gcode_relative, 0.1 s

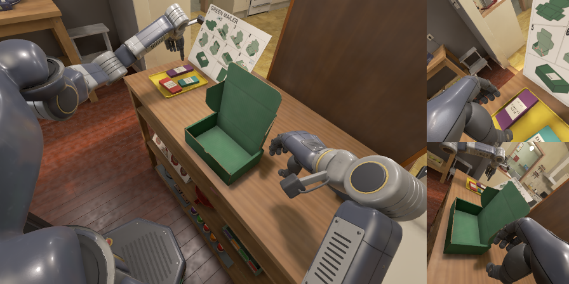R 502 -153 1088, 7 23 -97, 31 92 24, 36, tips 15 21 124, 21 73 126, 4 72 125, -13 73 122, -28 75 109. L 570 573 995, 13 4 -99, -10 -99 -6, 65, tips 15 -7 124, 21 -87 126, 4 -87 125, -13 -88 121, -27 -90 109. Base. Camera 204 -292 1485, 37 51 -77, 86 -51 7

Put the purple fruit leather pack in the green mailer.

T1 G91 G1 X0.0 Y0.0 Z0.0 A0.0 B0.0 C0.0 S36.1
T2 G91 G1 X6.0 Y11.3 Z-12.8 A-0.3 B-0.2 C3.5 S65.3
